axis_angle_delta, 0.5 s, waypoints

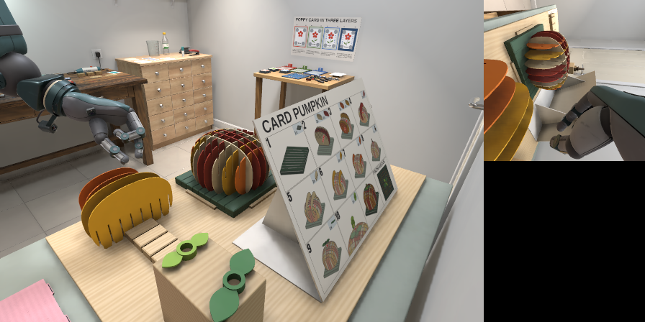R -22 -640 1019, -56 -52 -64, 60 -79 12, 3, tips 15 34 124, 16 59 126, 7 44 74. Base. Camera -462 -850 1246, 88 1 -47, 2 -100 1

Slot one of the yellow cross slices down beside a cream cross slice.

position: 0.1 0.0 0.0; rotation: -0.02 0.76 0.65 0.1; thumb: 0.0 0.0 0.0; index: 0.0 0.0 0.0; middle: 0.0 0.0 -0.1
base: 6.1 -0.3 -5.4
